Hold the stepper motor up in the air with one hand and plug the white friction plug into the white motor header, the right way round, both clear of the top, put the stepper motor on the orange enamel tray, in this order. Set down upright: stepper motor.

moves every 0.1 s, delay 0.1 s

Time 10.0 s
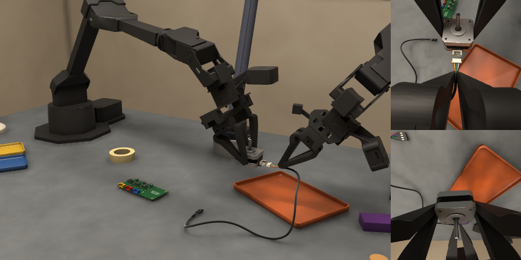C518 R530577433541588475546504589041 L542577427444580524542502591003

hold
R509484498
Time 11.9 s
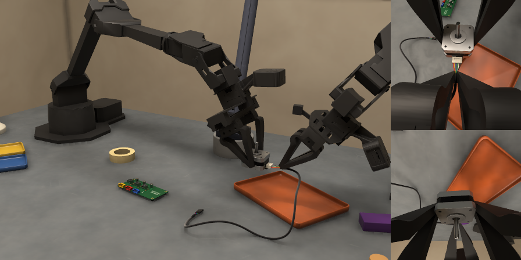C518 R532577432541588475545504589041 L543577427445580524543502590003

hold
R502482498
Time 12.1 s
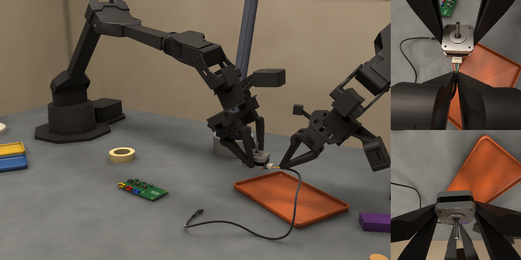C518 R533578432541588475546504589041 L543577427445580524543503590003

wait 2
R500479497 L497495499500499501500
R499476495497501496500 L497495498500498501500
R499475494 L497495497
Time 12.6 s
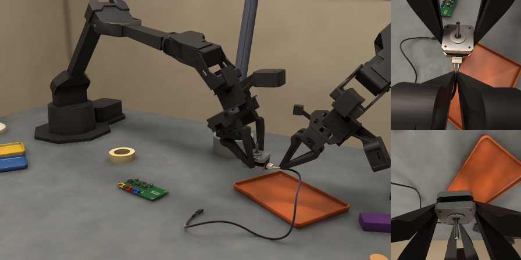C518 R533578432541588475546504589041 L543577427445580524542502591003

R498474494497501496500
R500473495 L497494498
R503473497497500495500 L496494499
R504472497 L496493500
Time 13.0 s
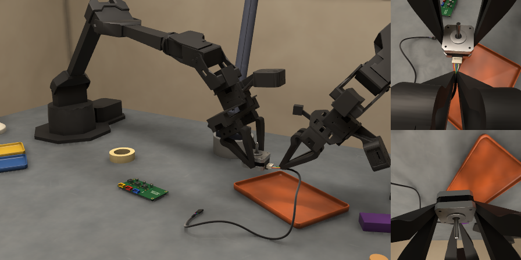C518 R533578432542588475546503589041 L543578427445580524542501591003

R504472497496500495500 L496493499499500502500
hold
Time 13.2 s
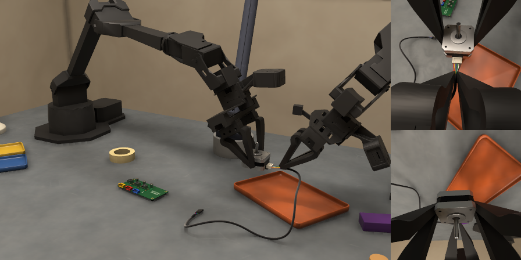C518 R533578432542588476546503589041 L543578427445580524541501591003

hold
R504472497 L496494499500499502521
L496493498500498502522
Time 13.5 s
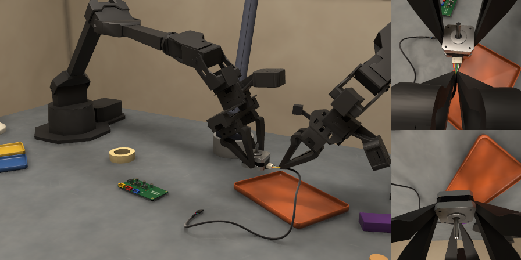C518 R533578432542588476546503589041 L543578427445580524541501591003

R504472497496500495500 L500491498
L505487497500498501515
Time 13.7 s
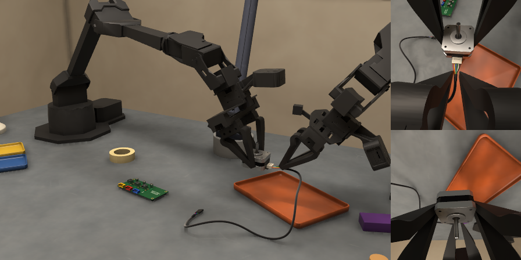C518 R533577432542587475546503589041 L543578427445580523541501591018

L512482493
R504474498496499496500 L520479489
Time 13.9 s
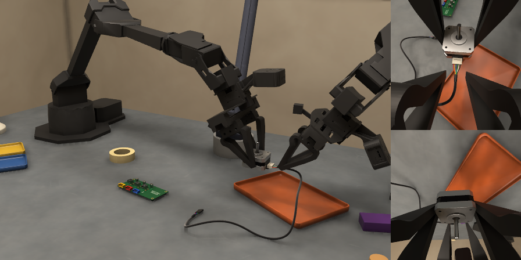C518 R533577432542587475546503589041 L544576427445580523540501592029

R509478501497497495500 L529478483499500502500
R516484505497493495500 L536478480
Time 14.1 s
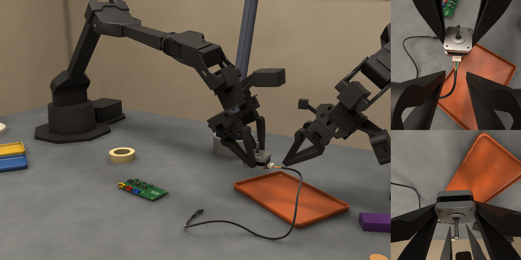C518 R533577432543587476546503589041 L547573425445580523540501592029

R524493510497488495500 L542479478
R531503515497483496500 L544481478
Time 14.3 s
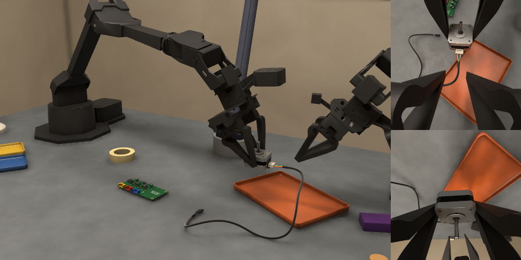C518 R534577433544587477543502590041 L553570422445580523540501591029

R537511519498480496500 L539484481
R539512521498479495500 L530488486
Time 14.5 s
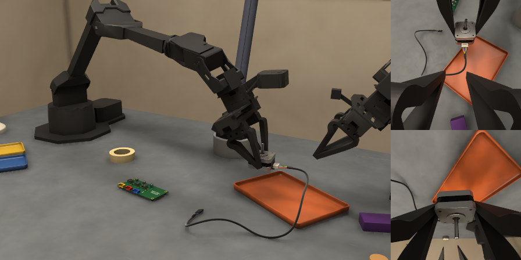C518 R538581435546586481534502594041 L559568419445580523540502591029

R536510517498482494500 L519492492500500500500
R529508511497487494500
